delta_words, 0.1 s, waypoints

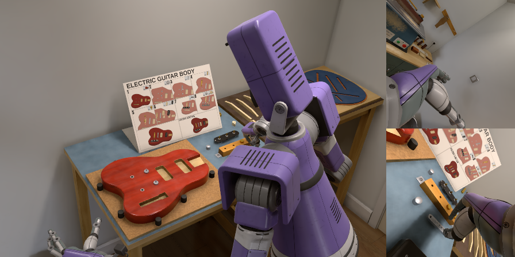R 311 1128 1490, 31 92 24, -61 0 79, 14, tips 15 27 124, 15 67 125, 6 43 74, -10 40 66. L -257 872 765, -29 0 96, 95 -12 29, 96, tips 15 12 123, 21 -106 124, 4 -106 125, -13 -107 122. Base. Camera 1181, 3 58 81, 100 -5 0

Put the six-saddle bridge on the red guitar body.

R down 25 cw 1 close 1t500500500i500500500m500500499r500500501 L down 1 near 1 cw 1 B500500500
